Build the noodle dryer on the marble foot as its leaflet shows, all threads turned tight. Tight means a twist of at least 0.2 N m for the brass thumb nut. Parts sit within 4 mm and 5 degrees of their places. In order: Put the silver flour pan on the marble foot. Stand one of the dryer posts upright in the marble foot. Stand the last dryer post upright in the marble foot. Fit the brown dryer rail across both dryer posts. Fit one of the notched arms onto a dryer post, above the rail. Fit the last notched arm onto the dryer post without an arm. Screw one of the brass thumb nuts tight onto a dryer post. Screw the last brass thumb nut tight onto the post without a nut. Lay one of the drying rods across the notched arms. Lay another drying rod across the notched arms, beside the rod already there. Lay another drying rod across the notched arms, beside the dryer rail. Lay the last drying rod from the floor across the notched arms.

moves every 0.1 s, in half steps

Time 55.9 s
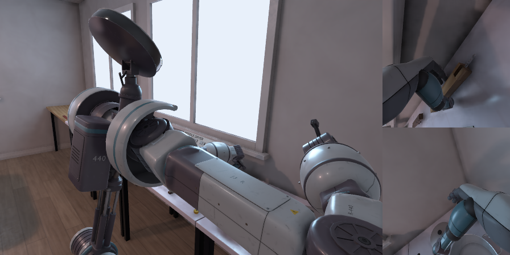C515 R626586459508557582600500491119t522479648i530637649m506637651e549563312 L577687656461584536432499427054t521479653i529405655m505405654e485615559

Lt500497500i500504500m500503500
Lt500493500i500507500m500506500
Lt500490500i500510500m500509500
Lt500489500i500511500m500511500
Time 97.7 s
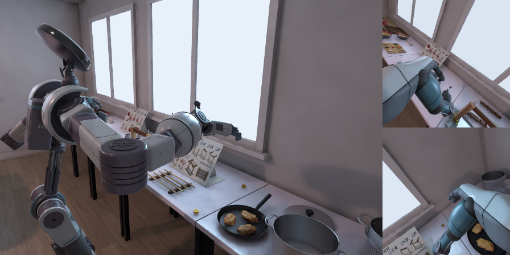C515 R537586539509557582599500489119t522479648i530637649m506637651e458563393 L322591728582557506507500400028t525475633i525408635m509445593e229621613

B500502499
B499505497
B498508495
B497510493
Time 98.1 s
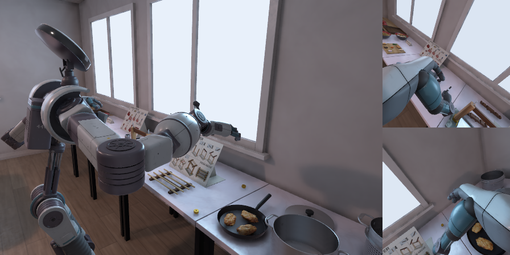C515 R536586539510557582599500488119t522479648i530637649m506637651e455563393 L322591729582557505506500400028t525475633i525408635m509445593e228621615

B497513491
B497516490
B496518489
B496520487
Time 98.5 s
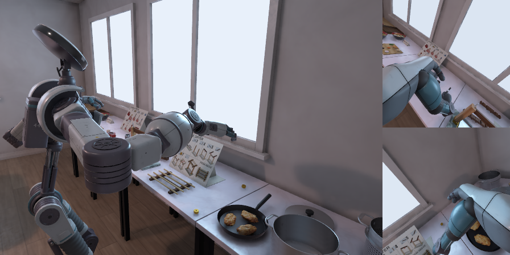C515 R531586537512557581599500485119t522479648i530637649m506637651e447564394 L323591734582557503503500400028t525475633i525408635m509445593e225621622

B495523485
B495525484
B494527483
B494529481
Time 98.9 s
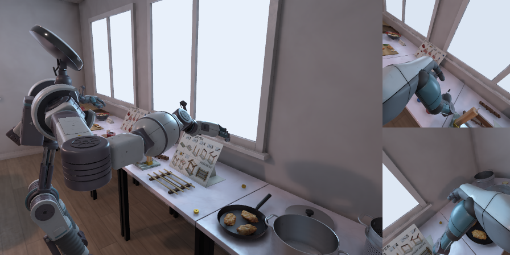C515 R524586536515557581598500481119t522479648i530637649m506637651e433564396 L324591741582557500499500400028t525475633i525408635m509445593e222621634

B493532480
B493533479
B493535478
B493536476
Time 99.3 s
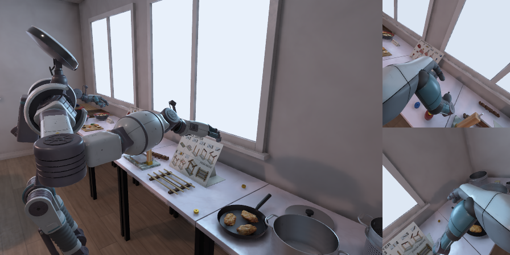C515 R512586534521557580597500475119t522479648i530637649m506637651e414564400 L326591752582557494493500400028t525475633i525408635m509445593e218621650

B492538475
B492539475
B492540475
B492541474
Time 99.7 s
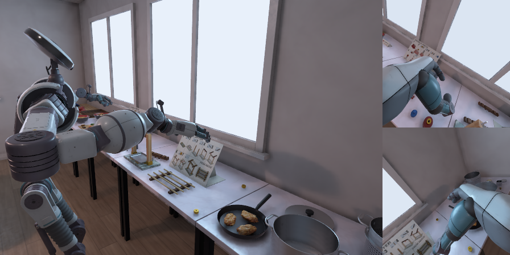C515 R500586533527557578595500468119t522479648i530637649m506637651e393564406 L330591764581557488485500401028t525475633i525408635m509445593e215621669

B491542473
B491542473
B491542473
B492543472
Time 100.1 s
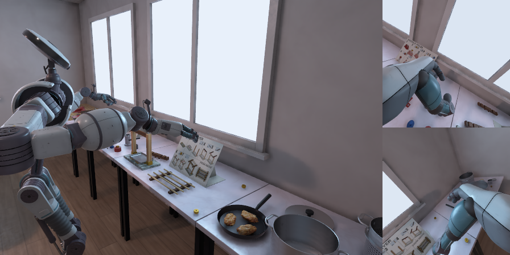C515 R486586532533557576592500461119t522479648i530637649m506637651e370564415 L335591776580557482478500402028t525475633i525408635m509445593e213621690

B491543472
B491543472
B491543473
B492543473
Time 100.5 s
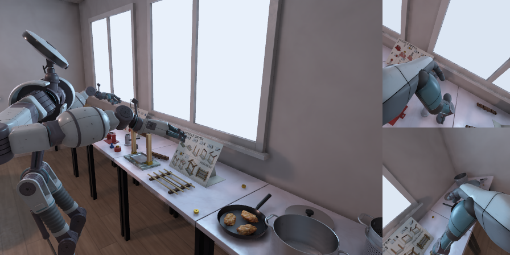C515 R472586533538557573589500454119t522479648i530637649m506637651e347564425 L341591788578557476470500405028t525475633i525408635m509445593e212621712

B492542473
B492541473
B492540474
B492539475
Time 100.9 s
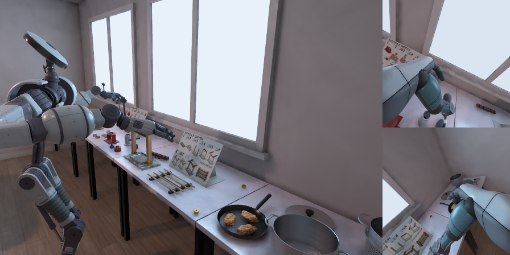C515 R460586535544557570585500447119t522479648i530637649m506637651e327564437 L348591799576557470463500407028t525475633i525408635m509445593e214621733

B492537476
B492536477
B493535478
B493533479
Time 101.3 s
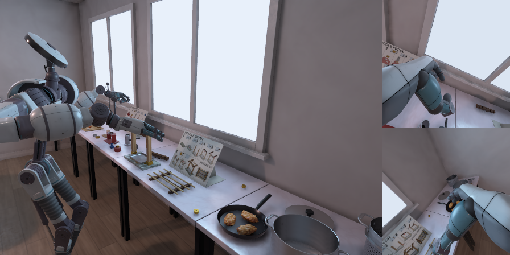C515 R450586537548557567582500442119t522479648i530637649m506637651e309564448 L353591807574557465458500409028t525475633i525408635m509445593e216621752

B493531480
B494529481
B494528482
B495525484
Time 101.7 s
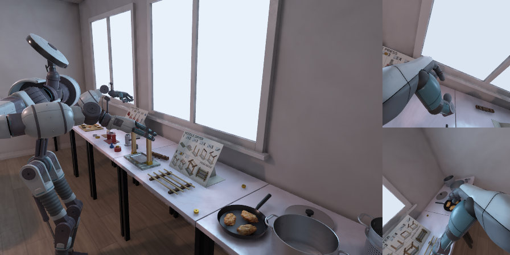C515 R439586540552557564578500437119t522479648i530637649m506637651e295564458 L360591815572557461452500412028t525475633i525408635m509445593e219621767

B495523485
B496521487
B496518488
B496515490
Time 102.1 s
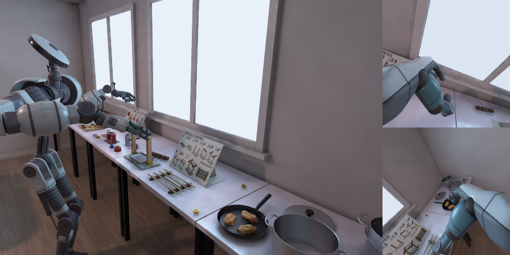C515 R433586542554557562576500434119t522479648i530637649m506637651e285564466 L364591820571557458449500414028t525475633i525408635m509445593e221621777

L500498498 B497513492
B498511494
B498508495
B499505496
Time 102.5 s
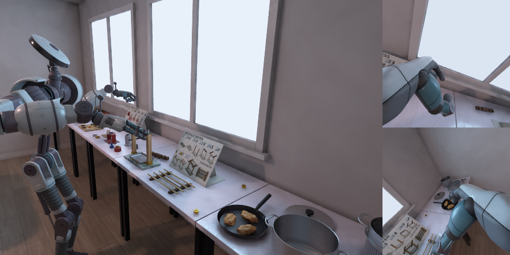C515 R431586543555557561574500433119t522479648i530637649m506637651e281563470 L366591822570557457448500415028t525475633i525408635m509445593e223621782

hold
hold
hold
R505500510500496500500t500503502i500499501m500497502
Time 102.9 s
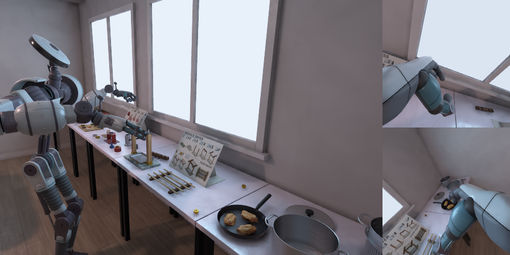C515 R430586542555557561574500433119t522479648i530637649m506637651e280563471 L366591822570557457447500415028t525475633i525408635m509445593e223621783

R509498525498492498500t500506503i500495503m500494503
R519498548496484498500t500510505i500492505m500491504
R527502568494478499500t500511504i500490504m500489502
R533508587494474499500t500510503i500489503m500489501
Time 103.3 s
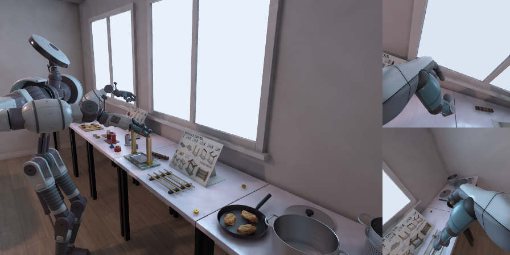C515 R434586554548559565582497443118t522489653i530628654m506626654e287559471 L366591822570557457447500415028t525475633i525408635m509445593e223621783

R536514597494472497500t500510501i500491501m500489500
R535520605494472497500t500506500i500492500m500489500
R531526605494474499500t500502500i500492500m500489500
R529530606496476500500t500503500i500490500m500489500
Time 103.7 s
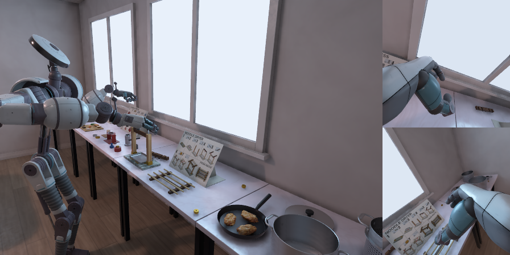C515 R440591575535561571591494460098t522496653i530616655m506613654e306551474 L366591822570557457447500415028t525475633i525408635m509445593e223621783

R527532606496476500500t500506500i500489500m500489500
R525534606496476500500t500510500i500489500m500489500
R525536606498478500500t500510500i500489500m500489500e596478538
R523538606498480500500t500510500i500489500m500489500e597484544
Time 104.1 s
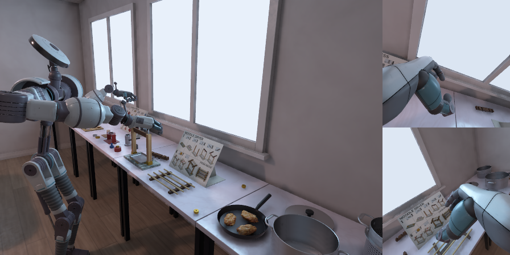C515 R445598597523563574597493476073t522507654i530602655m506599654e326545480 L366591822570557457447500415028t525475633i525408635m509445593e223620783

R521538604498480500500t500510500i500489500m500495500e593490547
R519540605496480500500t500510500i500495500m500495500e592498551
R521540604498480500500t500510500i500495500e592500557
R519538607498480500500t500499500i500499500m499500500e591498563
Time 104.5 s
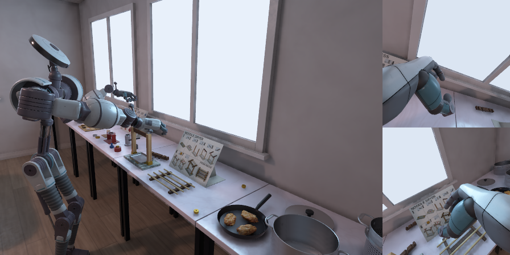C515 R449607619512564576599494490054t522519654i530594655m506593654e346544491 L366591822570557457447500415028t525475633i525408635m509445593e223621783

R517544605498480500500t500506499i500493499m500497499e587502567
R515544605498480500500t500501500i500499500m500499500
R513546603498480500500t500505500m500499500
R513546603498480500500t500505500i500499500m500499500
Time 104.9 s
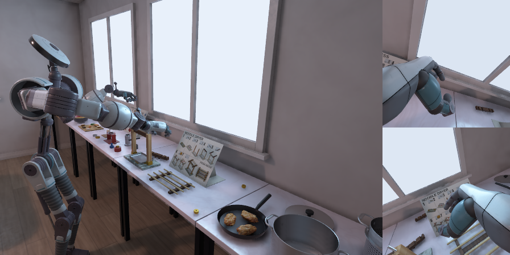C515 R451616640500566575600494505050t522521653i530592654m506592654e363545505 L366591822570557457447500415028t525475633i525408635m509445593e223620783

R513546603498482500500t500514498i500492499m500496499
R511548603498480500500t500502500i500501500m500501500
R508550602498480502500
R506552602498480502500m500503501
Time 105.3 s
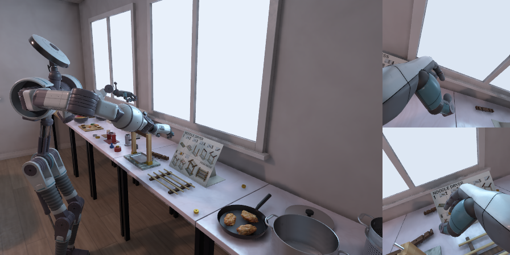C515 R453626661488567574598496520046t522525653i530591654m506592654e378547523 L366591822570557457447500415028t525475633i525408635m509445593e223620783

R504552602498480500500
R504556602500478500500
R502556600500478502500
R500558599498478502500
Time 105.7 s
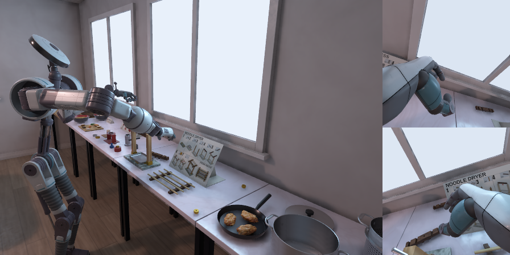C515 R453638682475567570593497535048t522524653i530592654m506593655e390549545 L366591822570558457447500415028t525475633i525408635m509445593e223620783

R498558599498476500500e541512620
R494564597500474500500
R492570593500474502500
R489572588500472502500
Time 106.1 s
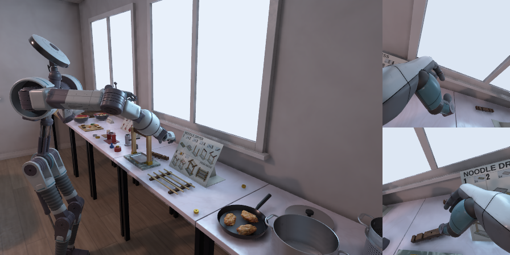C515 R451651701462566564585498553048t522524653i530592654m506593655e397553570 L366591822570557457447500415028t525475633i525408635m509445593e223620783

R487572584500470502500
R482578574500468502500
R479582567500468502500
R477576553500470502500
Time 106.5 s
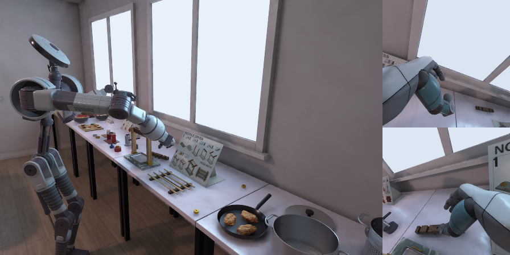C515 R446667715446565553570500571048t522524653i530592654m506593655e398564596 L366591822570557457447500415028t525475633i525408635m509445593e223620783

R480566540502472502500e482584580
R486546524502480502500e483570552
R489532513500488502500e487552529
R497510506e493524509
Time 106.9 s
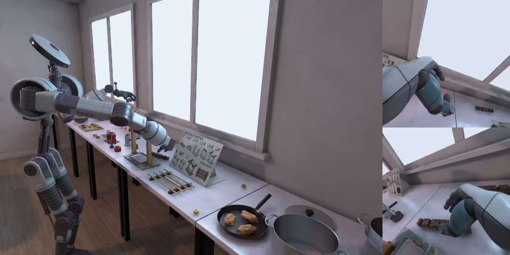C515 R443675720439564546560500580048t522524653i530592654m506593655e395578609 L366591822570557457447500415028t525475633i525408635m509445593e223621783

R498506502e496514498
Re499510492
hold
hold
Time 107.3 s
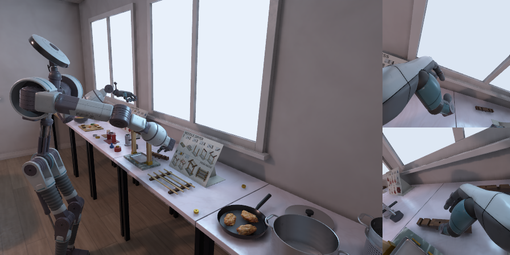C515 R443676720439564546561500580048t522524653i530592654m506593655e395580608 L366591822570557457447500415028t525475633i525408635m509445593e223621783

hold
R498508502500498500500
R496520504e493524509
R491536509500498500500e489538513
R489544511
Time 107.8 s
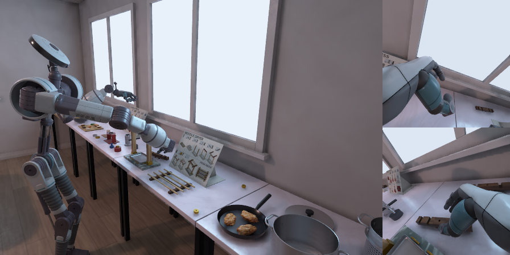C515 R442680721438564546560500580048t522524653i530592654m506593655e393585610 L366591822570557457447500415028t525475633i525408635m509445593e223621783

R487542513
R485534514500500498500
R485524512
R491514507
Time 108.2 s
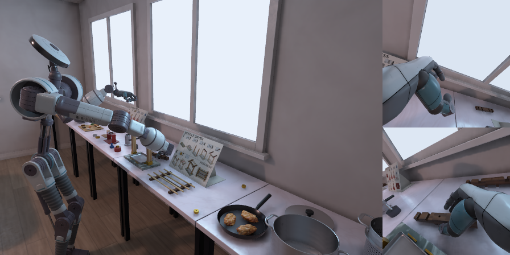C515 R439687724438564545559500581048t522524653i530592654m506593655e391591613 L366591822570557457447500415028t525475633i525408635m509445593e223621783

R496506502
R498502502
hold
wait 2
Rt500503500i500499500m500498500
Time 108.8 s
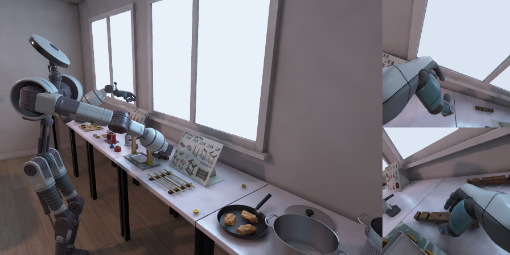C515 R439688724439565545559500580048t522524653i530592654m506593655e391591614 L366591822570557457447500415028t525475633i525408635m509445593e223621783

Rt500507500i500495500m500495500
Rt500510500i500492500m500491500
Rt500511500i500490500m500489500
Rt500511500i500489500m500489500
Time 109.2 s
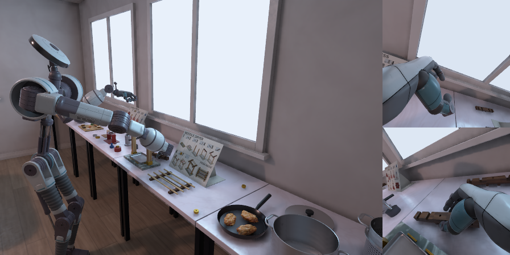C515 R439687724439565545559500580031t522533654i530585655m506584655e391591614 L366591822570557457447500415028t525475633i525408635m509445593e223621783

Rt500501500i500499500m500500499
Rt501509497i500496498m500499498
Rt502521492i500490496m500496497
Rt503528489i500483494m500491496
